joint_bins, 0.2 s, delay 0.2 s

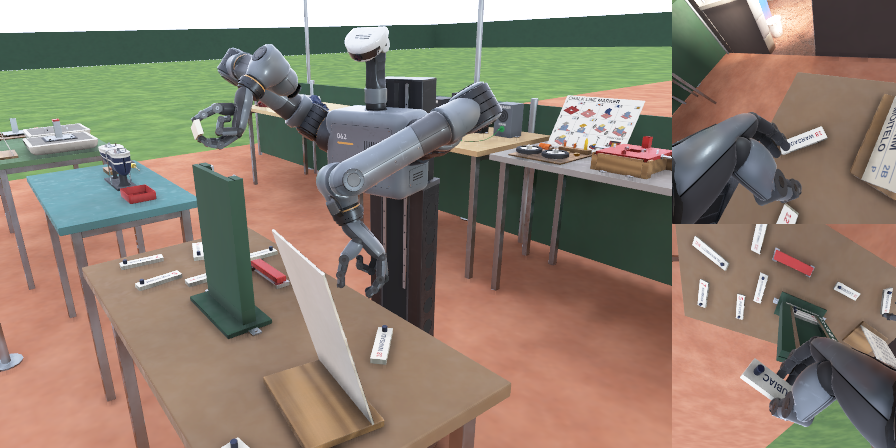R joints 125 59 -92 111 82 -84 -65, 608 -99 423, 87 -47 -16, -2 30 -95, 27, tips 16 24 124, 25 68 124, 6 68 125, -13 42 57. L joints 107 72 -117 88 -79 82 -20, 566 305 126, 33 -16 -93, 56 -76 33, 44, tips 17 -16 124, 26 -77 125, 6 -77 124, -13 -40 67. Torso joints 585. Base. Camera 1345 895 612, -73 -60 -34, -63 78 -3

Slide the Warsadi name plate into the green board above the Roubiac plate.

128 109 121 127 116 130 120 34 128 128 128 128 128 128 128 128 128 128 128 128 118 114 122 108 123 135 103 116 128 128 128 128 128 128 128 128 128 128 128 128 129 128 128 128
